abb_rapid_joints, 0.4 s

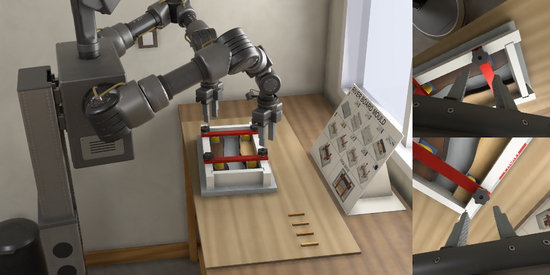R joints 112 -4 -130 76 -54 31 -134, 586 -45 1041, 0 0 -100, 81 58 0, 42. L joints 110 28 -114 119 -69 8 130, 460 195 1041, 1 0 -100, 76 65 1, 42. Torso joints 813. Base. Camera -15 -1609 1904, 22 86 -45, 96 -26 -4
T_ROB_R: MoveAbsJ [111.5,-3.8,-129.7,75.8,-54.4,30.6,-133.8], vmax, fine, tool0;
T_ROB_R: g_MoveTo 42.5;
T_ROB_L: MoveAbsJ [109.5,27.7,-113.6,119.1,-69.5,7.9,129.5], vmax, fine, tool0;
T_ROB_L: g_MoveTo 41.6;
Set_torso [812.8];
Set_base [0.0,0.0,0.0];

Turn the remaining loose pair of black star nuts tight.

T_ROB_R: MoveAbsJ [111.8,-5.0,-131.6,74.1,-52.8,32.3,-140.8], vmax, fine, tool0;
T_ROB_L: MoveAbsJ [109.1,27.8,-112.7,120.0,-69.9,7.9,137.8], vmax, fine, tool0;
